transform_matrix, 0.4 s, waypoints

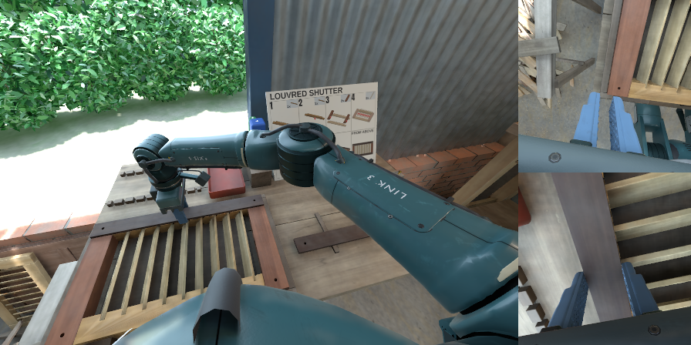R 451 151 48, -1 0 -100, -100 -8 1, 39. L 259 385 205, 0 -1 -100, 0 -100 1, 13. Base. Head -9 43. Camera 111 -12 491, 72 -11 -68, -15 -99 0
right matrix: 0.076 -0.997 -0.008 0.451 -0.997 -0.076 -0.004 0.151 0.004 0.008 -1.000 0.048; gripper: 0.039
left matrix: 1.000 -0.001 -0.001 0.259 -0.001 -1.000 -0.009 0.385 -0.001 0.009 -1.000 0.205; gripper: 0.013
base: 0.000 0.000 0.000
head: -0.152 0.751

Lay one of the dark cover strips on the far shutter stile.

right matrix: 0.076 -0.997 -0.008 0.451 -0.997 -0.076 -0.005 0.151 0.004 0.008 -1.000 0.047; gripper: 0.050
left matrix: 1.000 -0.001 -0.002 0.259 -0.001 -1.000 -0.009 0.385 -0.002 0.009 -1.000 0.205
